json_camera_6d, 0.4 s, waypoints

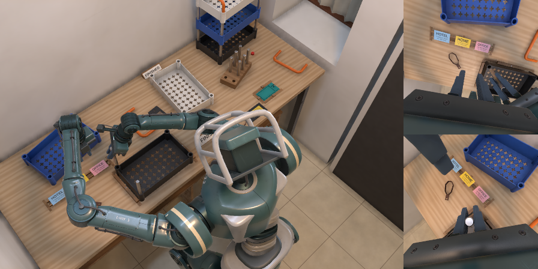R -358 76 1645, -49 56 67, -23 -82 52, 13. L -437 78 1568, -1 55 84, 73 -57 37, 27. Base. Camera 2317, 1 -55 -84
{"right": {"position": [-0.358, 0.076, 1.645], "rotation": [-0.841, -0.105, -0.530, -0.228, -0.821, 0.524], "gripper": 0.013}, "left": {"position": [-0.437, 0.078, 1.568], "rotation": [-0.679, -0.617, 0.397, 0.734, -0.567, 0.374], "gripper": 0.027}, "base": [0.000, 0.000, 0.000]}

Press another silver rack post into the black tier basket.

{"right": {"position": [-0.358, 0.079, 1.652], "rotation": [-0.841, -0.105, -0.531, -0.228, -0.821, 0.524], "gripper": 0.000}, "left": {"position": [-0.437, 0.078, 1.568], "rotation": [-0.679, -0.617, 0.398, 0.734, -0.567, 0.374], "gripper": 0.027}, "base": [0.000, 0.000, 0.000]}
